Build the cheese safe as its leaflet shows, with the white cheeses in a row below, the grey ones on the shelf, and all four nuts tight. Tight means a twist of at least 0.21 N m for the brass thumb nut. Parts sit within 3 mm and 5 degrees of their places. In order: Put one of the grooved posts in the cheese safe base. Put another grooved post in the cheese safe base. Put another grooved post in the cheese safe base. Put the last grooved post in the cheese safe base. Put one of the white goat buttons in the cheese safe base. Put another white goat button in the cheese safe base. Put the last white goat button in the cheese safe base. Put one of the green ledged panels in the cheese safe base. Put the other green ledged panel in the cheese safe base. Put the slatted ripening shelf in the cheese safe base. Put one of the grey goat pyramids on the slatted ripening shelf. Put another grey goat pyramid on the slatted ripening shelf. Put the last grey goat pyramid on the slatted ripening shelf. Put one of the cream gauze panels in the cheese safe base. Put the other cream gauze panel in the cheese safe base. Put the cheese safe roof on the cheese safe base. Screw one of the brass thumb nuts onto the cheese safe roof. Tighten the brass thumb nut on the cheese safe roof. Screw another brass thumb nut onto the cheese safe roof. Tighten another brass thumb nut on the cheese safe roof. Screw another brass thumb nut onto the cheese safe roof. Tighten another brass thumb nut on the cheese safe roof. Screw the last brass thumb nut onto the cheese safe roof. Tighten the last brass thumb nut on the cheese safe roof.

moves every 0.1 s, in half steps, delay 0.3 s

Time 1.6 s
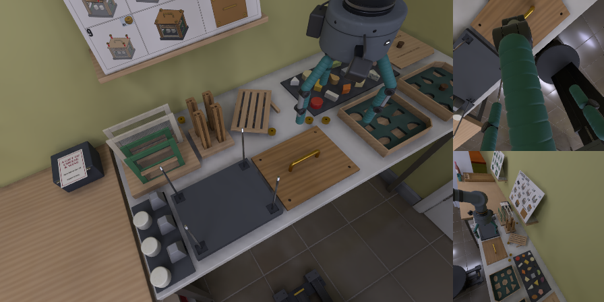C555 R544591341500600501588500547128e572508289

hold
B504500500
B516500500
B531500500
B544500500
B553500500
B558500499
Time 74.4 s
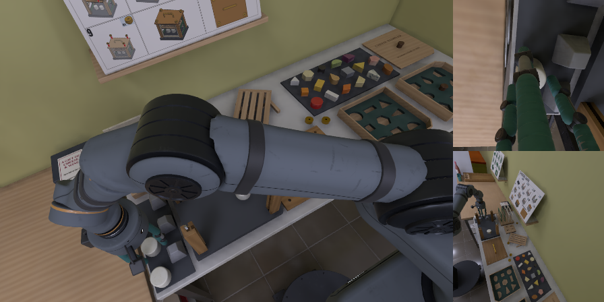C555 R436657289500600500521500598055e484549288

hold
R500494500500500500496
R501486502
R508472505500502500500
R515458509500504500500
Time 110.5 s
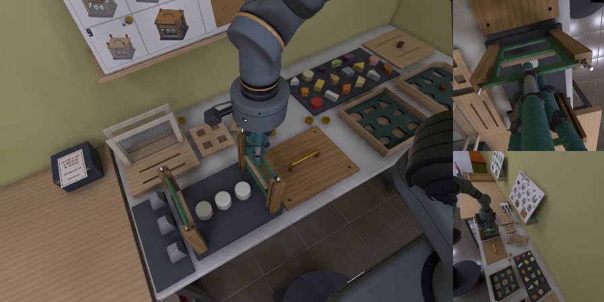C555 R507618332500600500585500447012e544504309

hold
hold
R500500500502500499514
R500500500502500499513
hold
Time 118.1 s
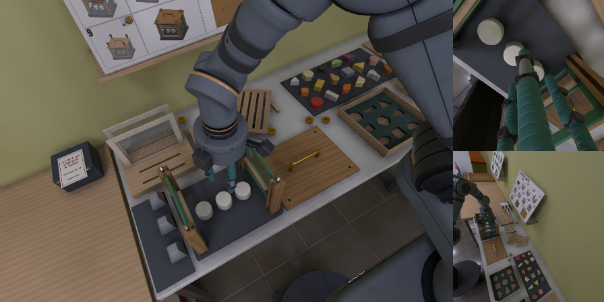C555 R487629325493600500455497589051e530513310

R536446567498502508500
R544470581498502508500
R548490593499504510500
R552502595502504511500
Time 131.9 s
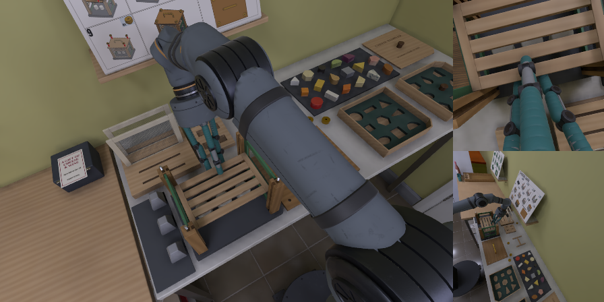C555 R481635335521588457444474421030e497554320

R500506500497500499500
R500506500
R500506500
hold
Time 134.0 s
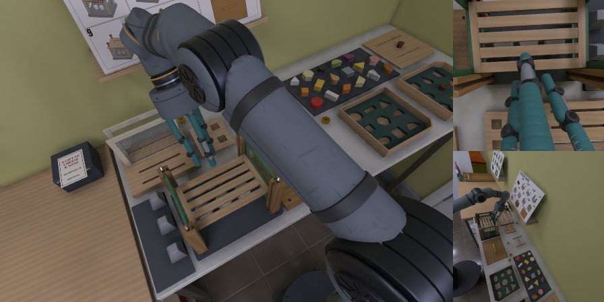C555 R475623333528590466467476409039e492545314

R458474417503420515500e502452382
R456486414500422514500
R455496410500420514500
R454502411497420514500
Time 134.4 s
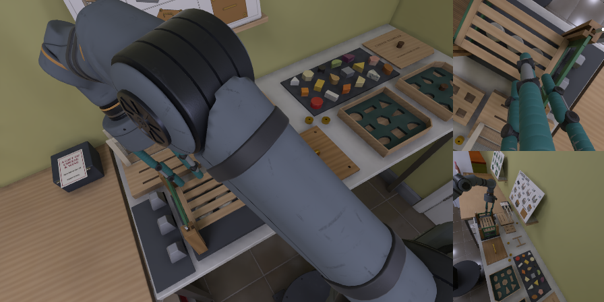C555 R467613316532594491526482405039e489530288

R457506416493422514500
R462526431490422514500
R473548451490422514500
R485572474489422512500
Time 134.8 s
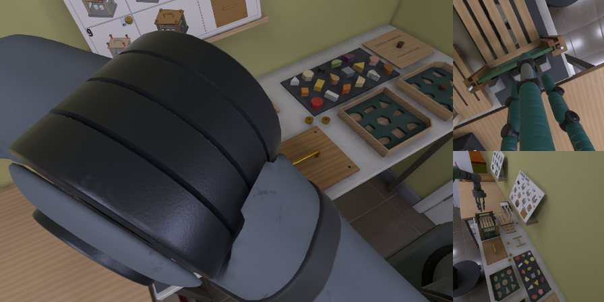C555 R457611297522597508577488437039e491522266

R493590490485422510500
R499596498484426508500
R499592503486432507500e483536533
R501570502489448505500
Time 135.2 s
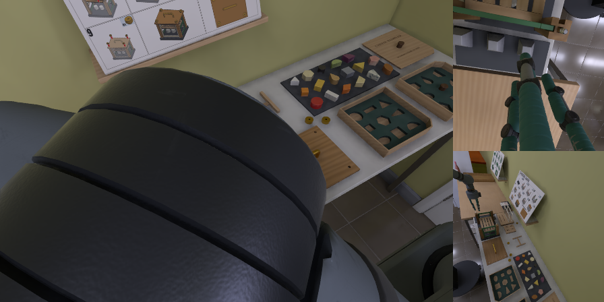C555 R451621286507599510599494492039e493520258

R500546500492466503500
R501522502497482502500
hold
hold
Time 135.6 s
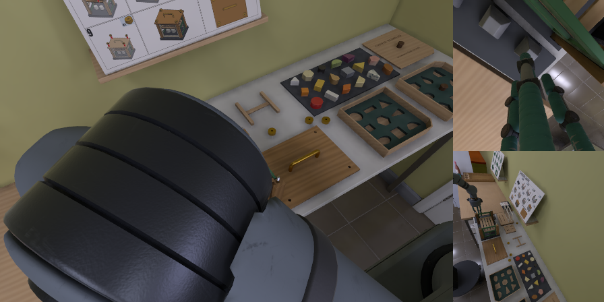C555 R451640285501600502591499541039e489526264

hold
R497508499500502500511
R496518501499504498500
R494530502499504498500
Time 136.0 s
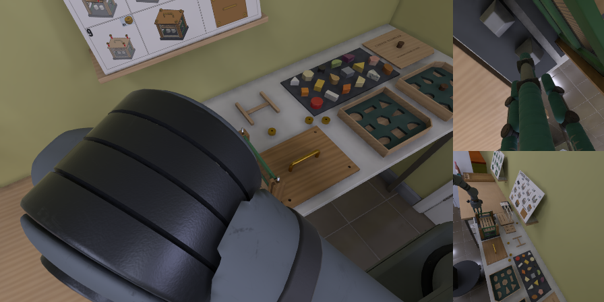C555 R451643285500600500588500548039e488528265

R494538502500504500500
R497540502
R498536501
R500526500
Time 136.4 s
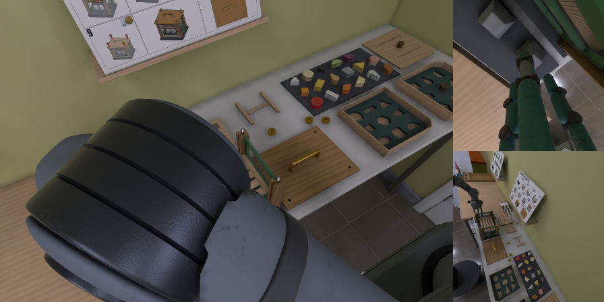C555 R450646286500600500589500546050e486531266

R500516500
hold
hold
hold
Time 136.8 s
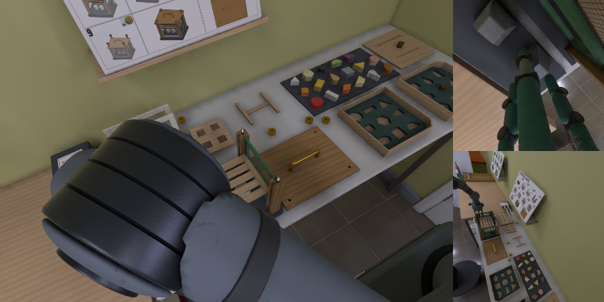C555 R449654286500600500589500545050e484536267

hold
R500502500500500500488
hold
R500502500
hold
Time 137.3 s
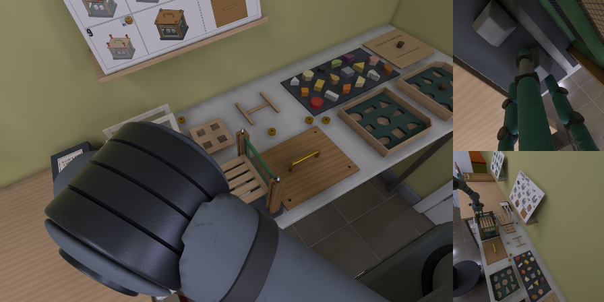C555 R449655286500600500589500545050e484536268

hold
R500498500
R500494500
R500486500
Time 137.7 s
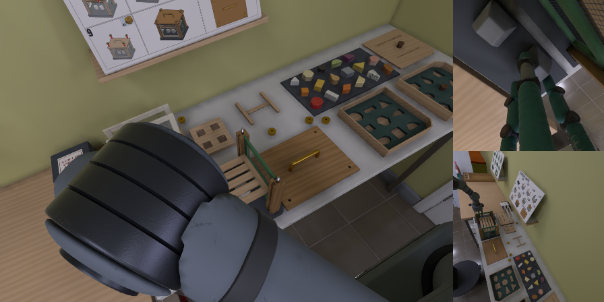C555 R449655286500600500589500545041e483536268

R500470500
R500454500
R500430500
R500412500
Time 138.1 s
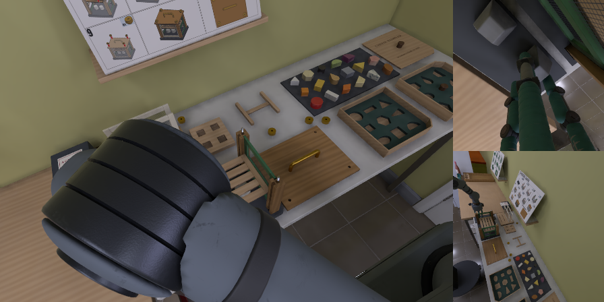C555 R449653286500600500589500545041e484535267

R500400500
R500396500
R500394500
R500394500499498498500
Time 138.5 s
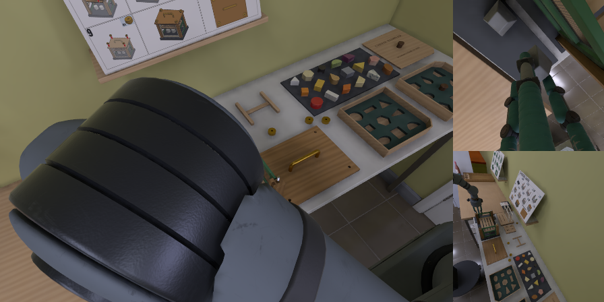C555 R449637286500600500589500545041e489526265

R501396502e530468488
R503400505
R518420517
R538444533
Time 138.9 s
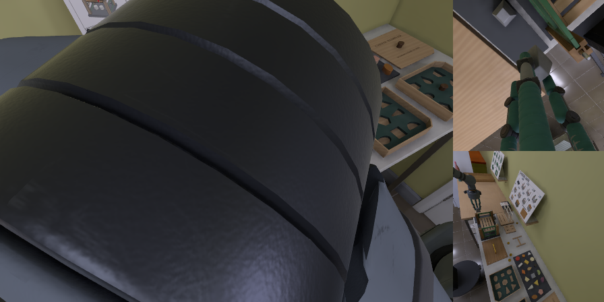C555 R450614286500600500589500546041e497515262

R558470553
R573490565
R578502569500498500500
R577508567
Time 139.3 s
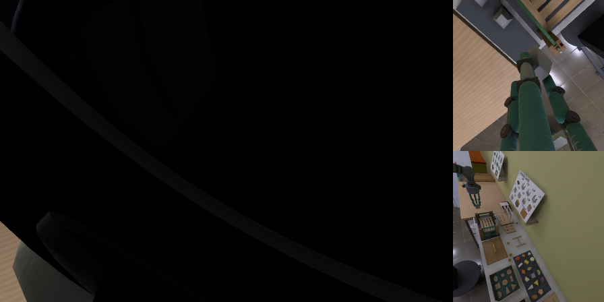C555 R455598291500600500589500546041e504509262

R573522565
R568538561
R564554558
R561564553
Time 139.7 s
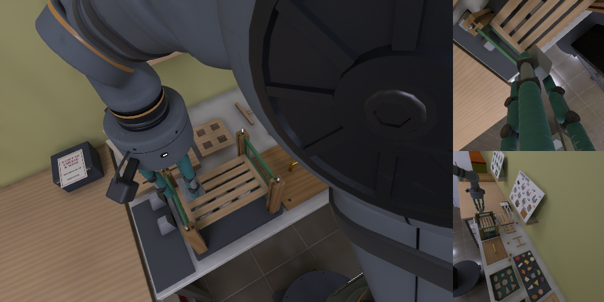C555 R472599305499600500588501547041e513505267

R559566550e504520543
R554560546500498500500
R541544533
R527528523
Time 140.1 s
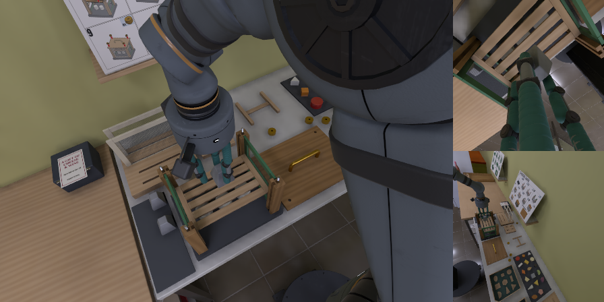C555 R486612317500600500588500547041e516506276

R512512511
hold
hold
R500500500
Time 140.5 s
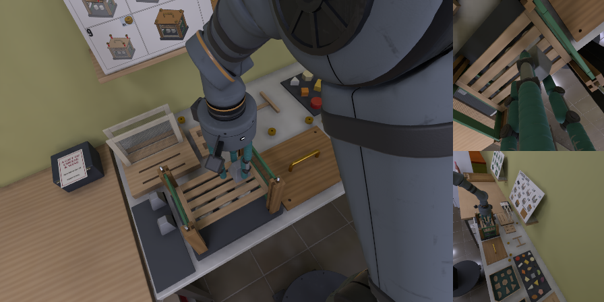C555 R494620324499600499588501548041e517509284

hold
R500504500
R502510499502500499500
R503518498
R504526499502500499500
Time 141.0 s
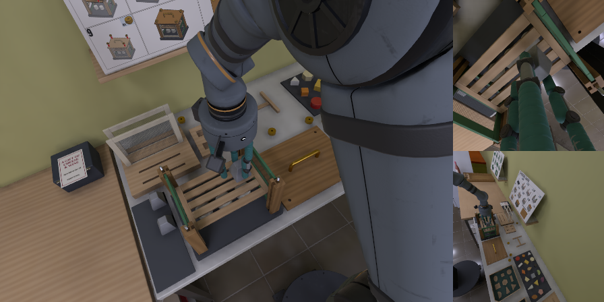C555 R494620324500600500588500548041e517510284

R503526501
R503522501
R500516500
R500510500
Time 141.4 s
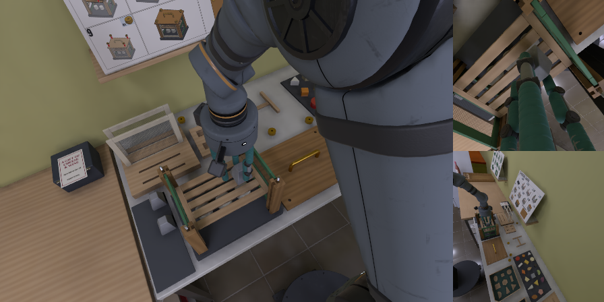C555 R494624324500600501588499548041e516511285

R502504499
hold
R500502500
hold
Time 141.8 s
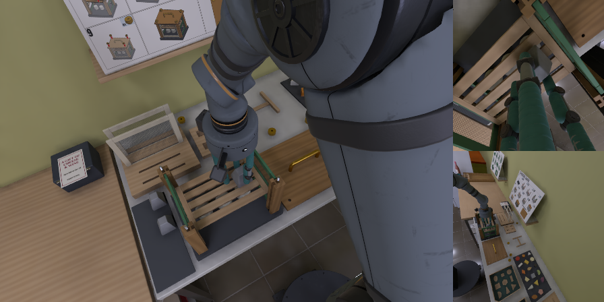C555 R495628324500600501588499548041e515512287

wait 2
R500502500502502499507
hold
R500502500501500502500
hold
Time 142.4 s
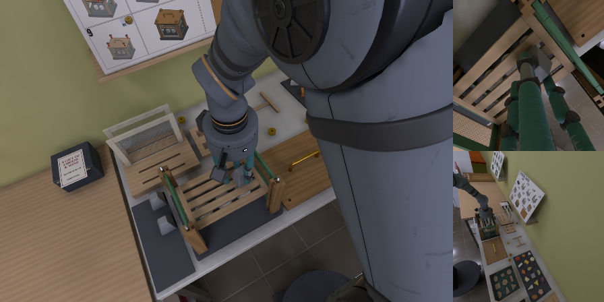C555 R495628324501600501588499548041e515513287

R501496502
R500490500
R493478497500504500500
R486464493500510500500
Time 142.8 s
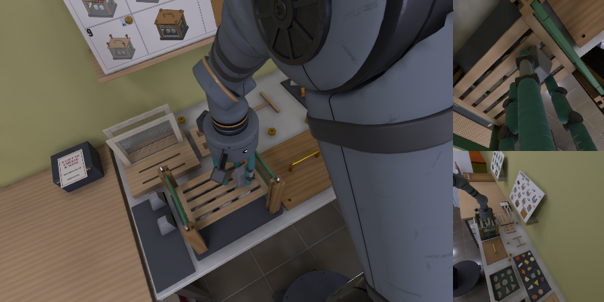C555 R495628324500600502588499547048e515512287

R468456487500524500500
R445456478500542500500
R425462470501554502500
R413468466501562502500
